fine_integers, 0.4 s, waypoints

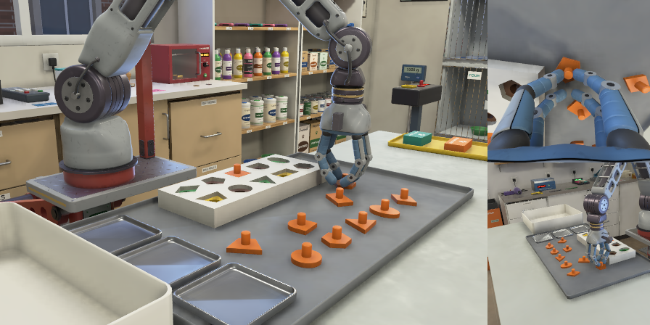R 802 238 32, 0 1 -100, 99 17 0, 11, tips 18 -13 147, 18 13 148, -18 11 147, -18 -11 147. Base. Camera 1270 -583 318, -64 72 -27, 74 67 1
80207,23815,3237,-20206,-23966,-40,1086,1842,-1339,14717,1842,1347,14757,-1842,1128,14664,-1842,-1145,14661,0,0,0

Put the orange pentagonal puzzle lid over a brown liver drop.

80530,23826,5171,-20206,-23969,-35,0,1842,-451,14291,1842,-165,14099,-1842,4,14132,-1842,-15,14129,3,12,0
